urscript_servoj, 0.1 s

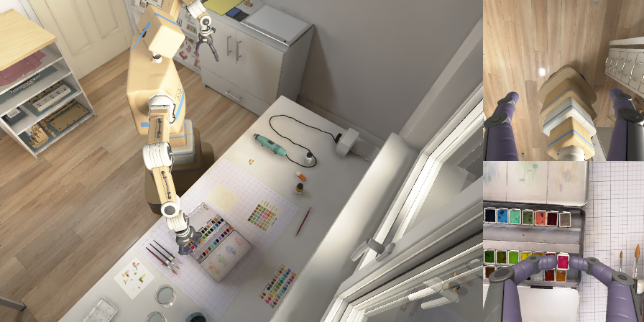R joints 1 115 -81 83 4 20 -126, 117 -771 16, 17 -20 -96, -76 -65 1, 13, tips 0 -16 130, 0 14 131. L joints 151 58 -125 141 -79 30 -54, 264 344 176, 0 0 -100, 77 -64 0, 126, tips 0 75 146, 0 -74 147. Torso joints 392. Base. Camera 243 -1231 1406, 9 54 -84, 99 -13 2
servoj([0.0125, 2.0139, -1.4185, 1.4467, 0.0689, 0.3506, -2.1925]) # right
rq_move(229) # right
set_thumb([0.000, -0.016, 0.130]) # right
set_index([0.000, 0.014, 0.131]) # right
servoj([2.6270, 1.0166, -2.1767, 2.4527, -1.3777, 0.5189, -0.9373]) # left
rq_move(0) # left
set_thumb([0.000, 0.075, 0.146]) # left
set_index([0.000, -0.074, 0.147]) # left
set_torso([0.392])
set_base([0.000, 0.000, 0.0000])

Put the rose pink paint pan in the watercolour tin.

rq_move(217) # right
set_thumb([0.000, -0.018, 0.130]) # right
set_index([0.000, 0.016, 0.130]) # right
set_base([0.000, 0.000, -0.0001])
